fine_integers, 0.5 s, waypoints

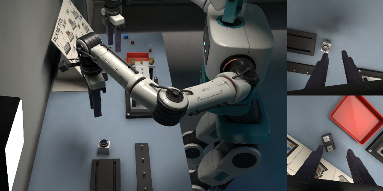R 530 -216 119, -1 0 -100, -60 80 1, 60. L 519 280 180, 0 0 -100, 46 -89 0, 34. Base. Camera 301 1118 981, 5 -76 -65, -100 -8 2
53035,-21644,11886,9943,-29756,-104,5979,51923,27987,18034,30537,7379,37,3362,0,0,0

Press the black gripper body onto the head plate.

54342,-23512,8995,16463,-26721,7,5979,51918,27985,18014,30540,7379,30,3362,-21,2,1
